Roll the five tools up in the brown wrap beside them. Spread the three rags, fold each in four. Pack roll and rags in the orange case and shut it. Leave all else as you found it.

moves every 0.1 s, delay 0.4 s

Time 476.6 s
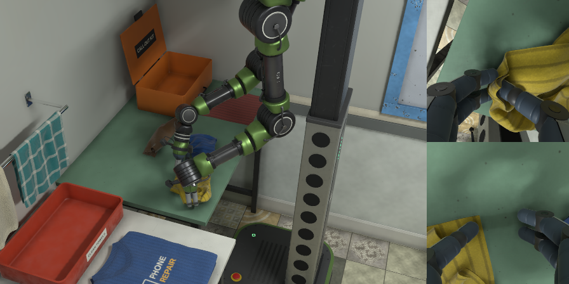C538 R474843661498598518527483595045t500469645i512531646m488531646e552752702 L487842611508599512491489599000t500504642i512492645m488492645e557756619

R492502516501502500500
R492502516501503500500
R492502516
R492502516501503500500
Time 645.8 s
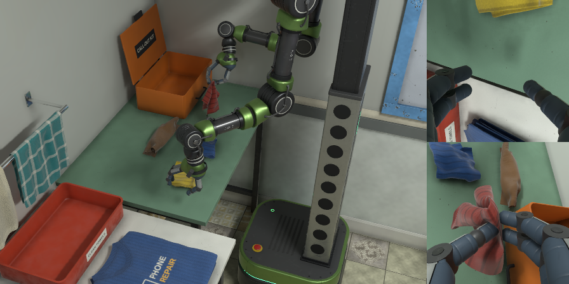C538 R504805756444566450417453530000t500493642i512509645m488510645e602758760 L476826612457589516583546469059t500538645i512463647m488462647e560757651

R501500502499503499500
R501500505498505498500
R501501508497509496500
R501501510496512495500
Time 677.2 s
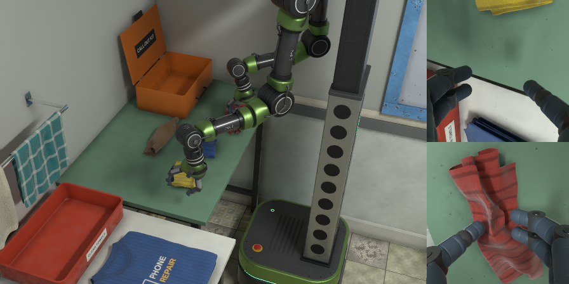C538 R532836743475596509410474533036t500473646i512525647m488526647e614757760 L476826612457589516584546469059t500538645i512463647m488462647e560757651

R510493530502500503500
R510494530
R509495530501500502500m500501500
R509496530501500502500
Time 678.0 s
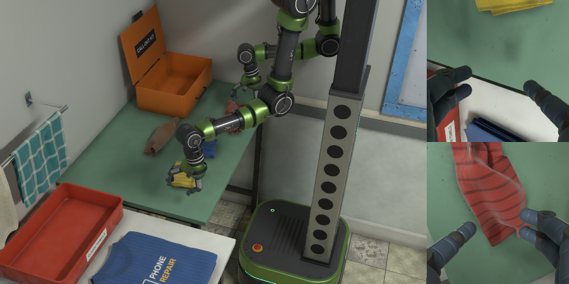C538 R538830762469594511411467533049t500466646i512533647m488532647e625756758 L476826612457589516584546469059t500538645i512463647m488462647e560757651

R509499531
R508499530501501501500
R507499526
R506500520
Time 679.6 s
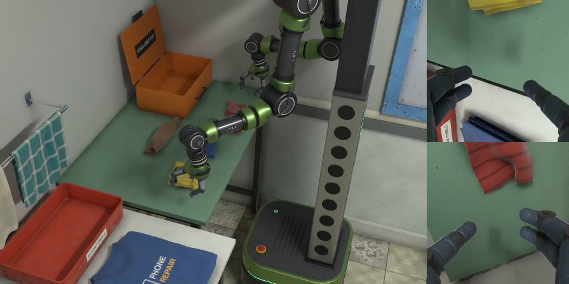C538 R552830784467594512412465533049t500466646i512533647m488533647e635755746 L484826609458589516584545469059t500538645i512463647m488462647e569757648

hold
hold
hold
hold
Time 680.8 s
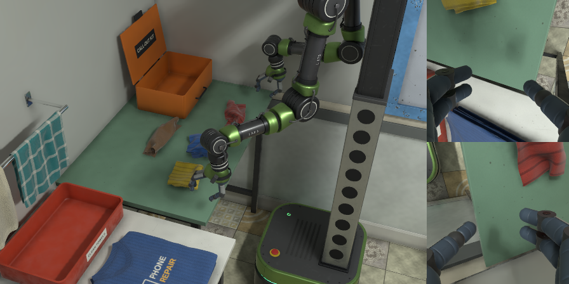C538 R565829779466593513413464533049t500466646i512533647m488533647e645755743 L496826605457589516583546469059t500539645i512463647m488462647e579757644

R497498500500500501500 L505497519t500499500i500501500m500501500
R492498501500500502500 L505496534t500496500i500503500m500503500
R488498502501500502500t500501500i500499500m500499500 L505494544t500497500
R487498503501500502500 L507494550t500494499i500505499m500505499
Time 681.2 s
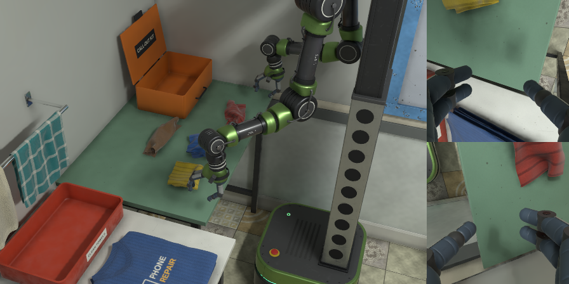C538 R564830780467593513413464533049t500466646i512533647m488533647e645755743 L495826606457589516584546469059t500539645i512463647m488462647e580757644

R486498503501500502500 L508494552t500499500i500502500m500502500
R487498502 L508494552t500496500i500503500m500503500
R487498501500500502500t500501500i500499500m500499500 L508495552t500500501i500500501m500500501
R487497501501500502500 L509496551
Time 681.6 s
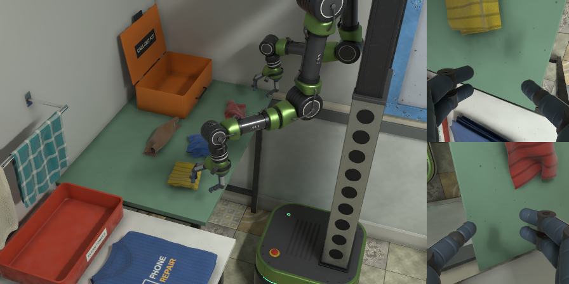C538 R561829780465593513413462533049t500467646i512532647m488532647e643756744 L497825617457589515584545469054t500536645i512465647m488465647e584758647

R487497501501500503500t500501500 L510497551t500501500m500501500
R487498501 L510498551501500501500i500501500m500501500
R487498501500499502500t500501500i500499500m500499500 L511500551
R486498501500499502500 L511501551
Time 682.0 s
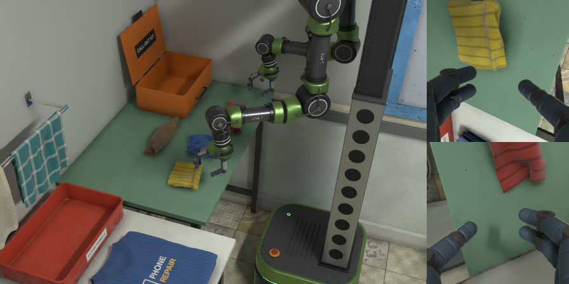C538 R556828781463592514414460532047t500467646i512532647m488532647e640756745 L500823636457589515584545469049t500533646i512467647m488467647e592758649

R486498501501500502500 L511502551501501501500
R487499501501500502500 L512502551
R487500501501500502500 L511501551t500499500i500502500m500501500
R487500500500500502500 L511501551501500501500i500501500
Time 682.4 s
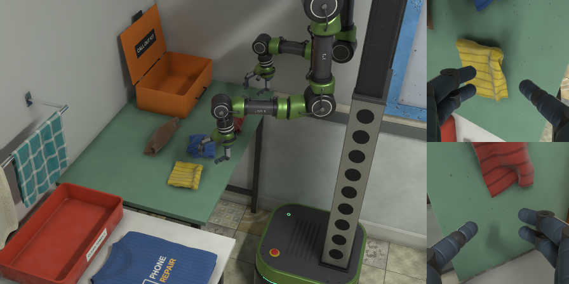C538 R550828781460591515415458531046t500468646i512531647m488531647e637757747 L503822656457589515583546469049t500533645i512467647m488468647e599757647

R486500500500500502500 L511501551
R487501499500500502500 L512501551502500501500
R486501499501500502500 L512501551t500499500i500501500m500501500
R486501499 L512502551
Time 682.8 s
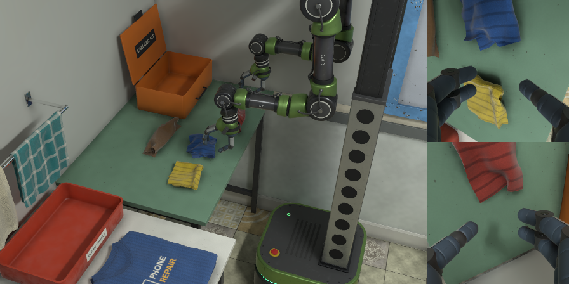C538 R546828782459590516416456531045t500468646i512531647m488531647e634757748 L507823672456589515583546469048t500533645i512468647m488468647e599757645

R487501499501500502500 L511502551
R487502499 L511502551501501501500
R487501499500500502500 L511503551
R486502499 L510505551
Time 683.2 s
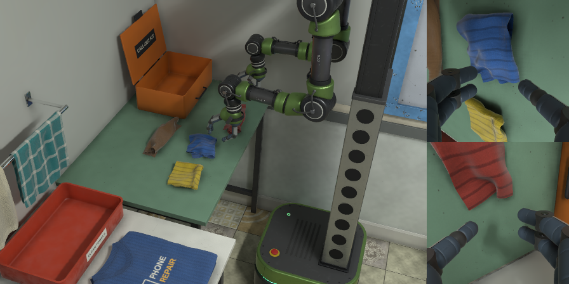C538 R540828782457589516417454531045t500468646i512531647m488531647e631758750 L511824691455588516582548470046t500532645i512469647m488469647e596757643

R486501499501500502500 L510507551501500501500
R486501499 L510509550
R488502499 L509510548
R489501499500500501500 L507508541
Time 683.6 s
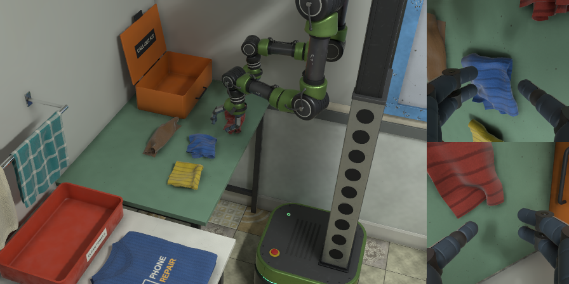C538 R535829782455588517418452531045t500468646i512531647m488531647e626758751 L515825711454587516582549469046t500532645i512469647m488469647e588758647

R492501499 L506506532
R496500499500500501500 L504503518
L503501508
R500499499 L501500501501500500500
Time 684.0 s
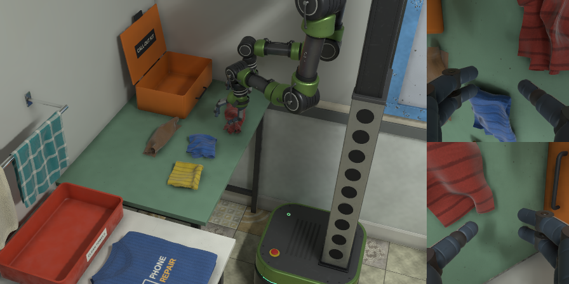C538 R530830782454587518418451530045t500468646i512531647m488531647e624758752 L518828727453587517581550470046t500532645i512469647m488469647e583757654

hold
hold
hold
L501500499
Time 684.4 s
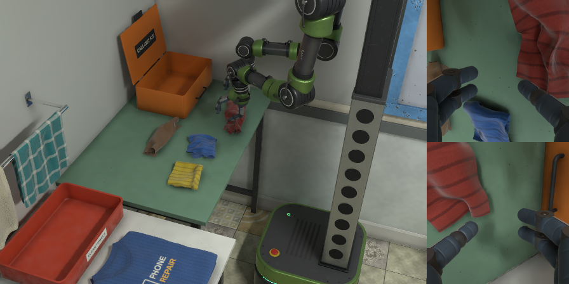C538 R528830782453587517419450530045t500468646i512531647m488531647e622758753 L519830733453587517581550470046t500532645i512469647m488469647e579757659

hold
R501499499 L501500498
hold
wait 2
R501502499 L501502499
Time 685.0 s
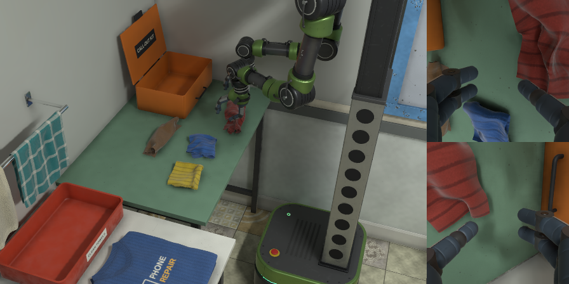C538 R528830782453587517419450530045t500468646i512531647m488531647e622758753 L519830733453587517581550470046t500532645i512469647m488469647e579757659

R501504498 L502505498
R502508496 L503508498
R502510496 L503511497
R503512496 L503512497
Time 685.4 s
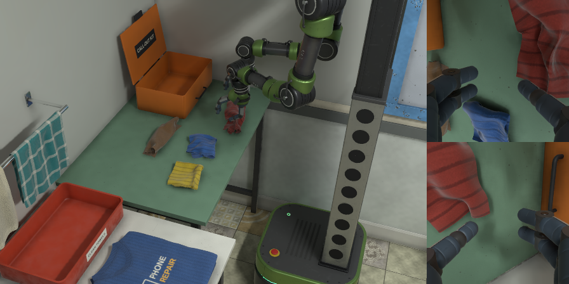C538 R528830781453587517419450530045t500468646i512531647m488531647e622758753 L519830733453587517581550470046t500532645i512469647m488469647e580757659

R503512496 L503512498
R502510497 L503510498
R501508497 L502509499
R501507498 L502507499
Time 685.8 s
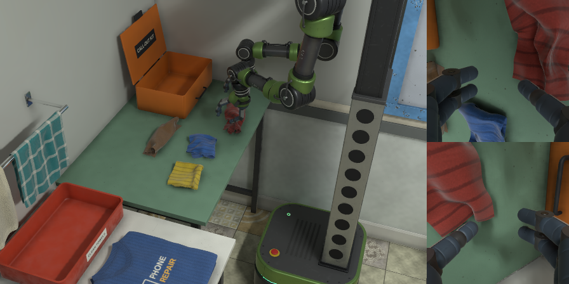C538 R529833781453587517419450530045t500468646i512531647m488531647e622758753 L520833732453587517581550470046t500532645i512469647m488469647e580757659

R501506499 L501506499
R501506499 L501505499
R501506499 L501505499
R500506499 L501505500
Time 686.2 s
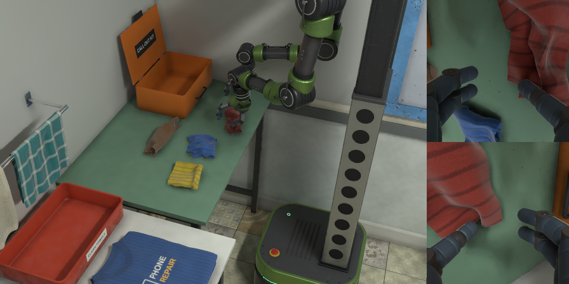C538 R529837780453587517419450530045t500468646i512531647m488531647e621758753 L520837732453587517581550470046t500532645i512469647m488469647e579757659

R500505500 L501506499
R501504500 L501505500
R502503500 L501503499
R503501499 L503501499
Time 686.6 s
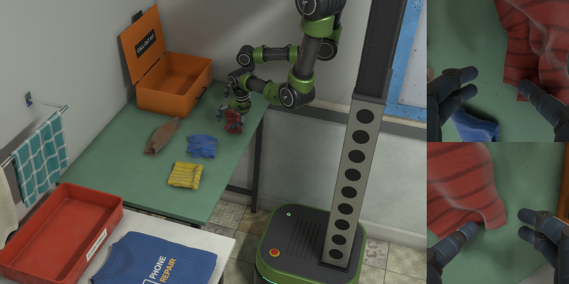C538 R529840779453587517419450530045t500468646i512531647m488531647e621758753 L520839732453587517581550470046t500532645i512469647m488469647e579757659

R506501498t500499500 L505501498
R510500496 L507501497
R514500495 L509500496t500502501
R516500495t500497500 L511500495t500503501
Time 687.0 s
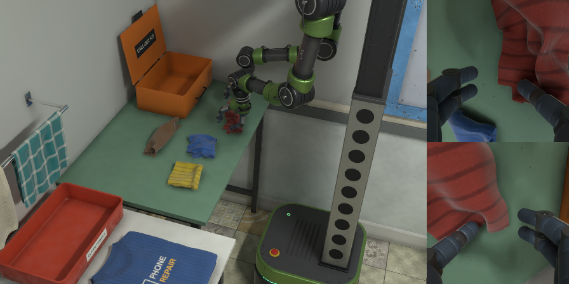C538 R529841780453587517419450530044t500469645i512531647m488531647e621758753 L521841732453587517581550470045t500531645i512469647m488469647e579757660

R517500495 L512500495t500504501
R516500495 L512500495
R516500495t500497501 L511500495t500505500
R515500495 L511501495
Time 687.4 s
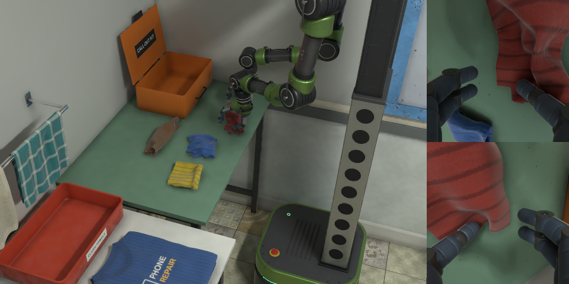C538 R533841778453587517419450530044t500470645i512531647m488531647e623758752 L523841731453587517581550470043t500530645i512469647m488469647e580757659

R516500495t500497501 L511501495
R516500495 L512501495
R517500495 L512500495t500505501
R516500495t500496501 L512501494
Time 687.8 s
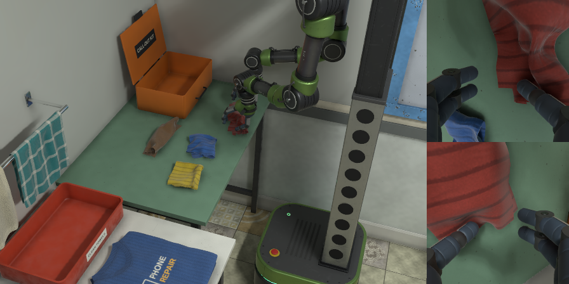C538 R538841777453587517419450530044t500469645i512531647m488531647e629758751 L527841729453587517581550470045t500531645i512469647m488469647e582757656

R516501495 L511501495
R516500495 L511501495
R516501495 L511501495t500505501
R516501494t500496500 L512501494
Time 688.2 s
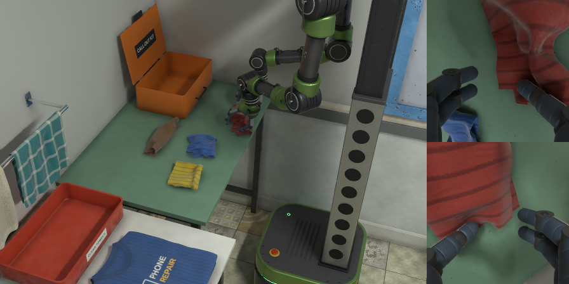C538 R544841775453587517419450530045t500469646i512531647m488531647e634757749 L530841728453587517581550470045t500531645i512469647m488469647e584758653

R516501495 L512501495
R517501495 L512501495
R516500495 L511501495t500505501
R514500495 L510501495
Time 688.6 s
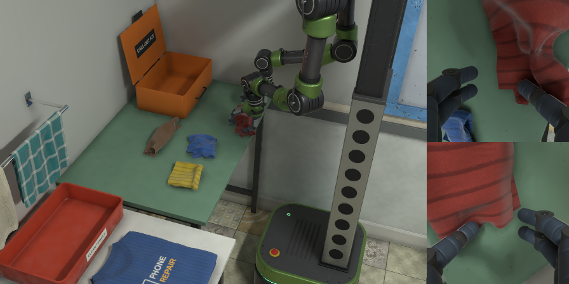C538 R549841774453587517419450530045t500469646i512531647m488531647e639757748 L534841727453587517581550470045t500531645i512469647m488469647e586758651

R511500496t500496501 L507501496
Rt500496501 L505501498
R503501499 Lt500505501
hold
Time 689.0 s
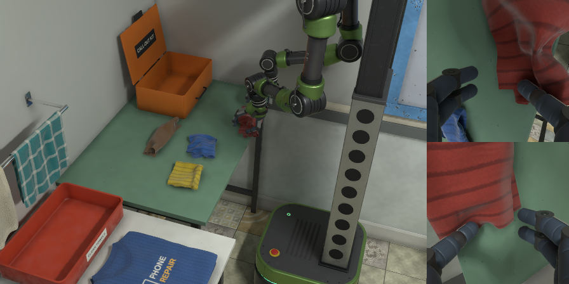C538 R554841772453587517419450530045t500469645i512531647m488531647e644756746 L538841725453587517581550470045t500531645i512469647m488469647e587758648

hold
R503500499 Lt500505501
R505499498500500501500
R507495497501500502500
R507492496501500503500t500496500i500501500m500501500 Lt500506501
R509491495502500504500
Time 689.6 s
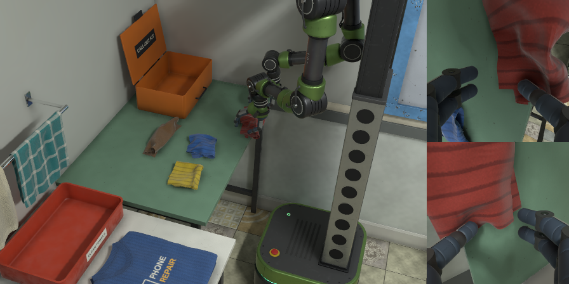C538 R556841771453587517419450530045t500468646i512531647m488531647e647755746 L539841725453587517581550470045t500532645i512469647m488469647e588758647

R511492495502500505500t500500499
R514494494502500505500t500502500i500501500m500501500
R515496494501500505500t500501500i500502500m500502500
R516498494501500504500
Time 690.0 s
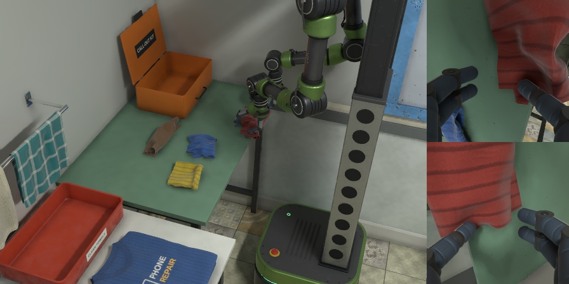C538 R558839770451585518420448530049t500465646i512531647m488531647e651754745 L539841725453587517581550470046t500532646i512469647m488469647e588758647

R517499494502500504500t500499500i500503500m500503500
R516501494502500505500i500502500m500502500
R516503494502500506500t500498500i500502500m500502500
R515506494502500506500
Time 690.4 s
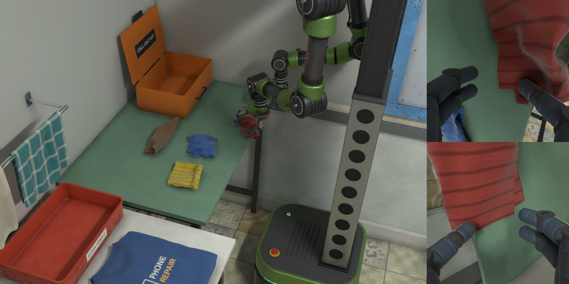C538 R562837768447582520423443529049t500465646i512532647m488532647e657752744 L539840725453587517581550470046t500532646i512469647m488469647e588758647

R513507495502499506500t500498500i500502500m500502500
R510510496502500506500
R507513497502500506500t500498500i500502500m500502500
R502513499502500506500
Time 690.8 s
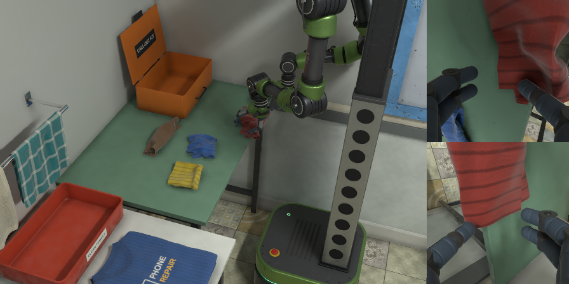C538 R568837766443579522426439528053t500465646i512534647m488534647e665749744 L539840725453587517581550470046t500532646i512469647m488469647e588758647

R498512501502500505500t500499500
R493509502
R489505504
R486502505
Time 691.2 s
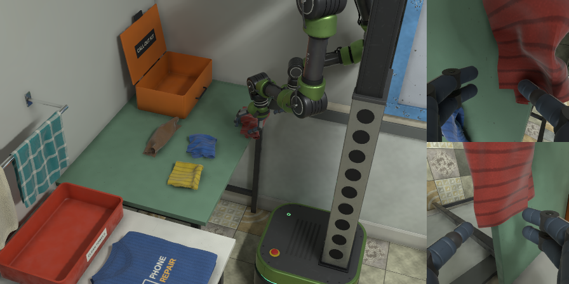C538 R571841765436573524431432526057t500462646i512536647m488536647e670747745 L539840725453587517581550470046t500532646i512469647m488469647e588758647

R485501505
R487501504 Lt500505500
R490501503
R495500502
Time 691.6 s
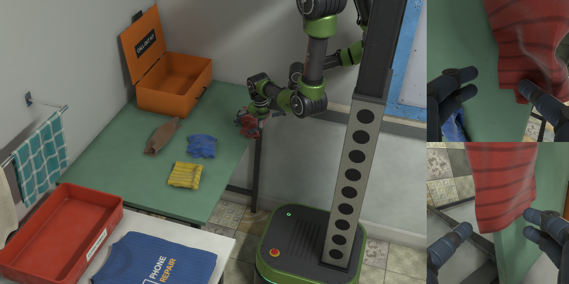C538 R569844766434570525434429525058t500462646i512537646m488537647e668748745 L539840725453587517581550470046t500532646i512469647m488469647e588758647

hold
hold
hold
R505501498 Lt500504501
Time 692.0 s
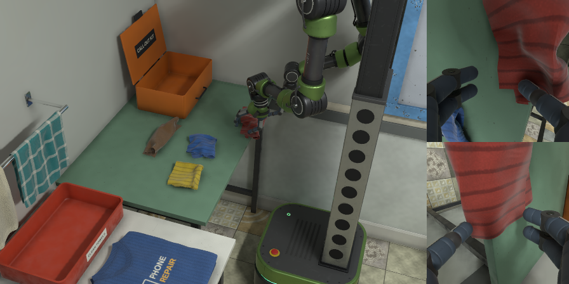C538 R565845767434571525434429525058t500462646i512537646m488537647e664750745 L539841725453587517581550470046t500532645i512469647m488469647e588758647

R510502496t500499500i500502500m500502500
R513503495
R511504495500500501500t500496500i500504500m500504500
R506507497t500489500i500510500m500510500
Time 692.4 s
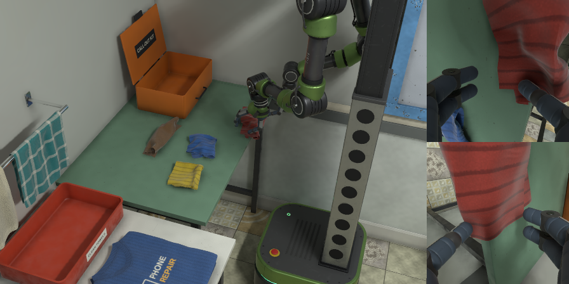C538 R564844768434571525434429525058t500462646i512537646m488537647e663750744 L539841725453587517581550470046t500532645i512469647m488469647e588758647

R500509500501500502500
R497507501
Rt500498500i500503500m500503500
Lt500504501
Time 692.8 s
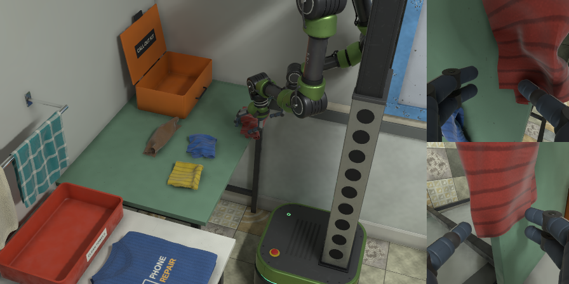C538 R568846766433570525434429525067t500457646i512541647m488541647e666749745 L539841725453587517581550470046t500532645i512469647m488469647e588758647

hold
hold
hold
hold
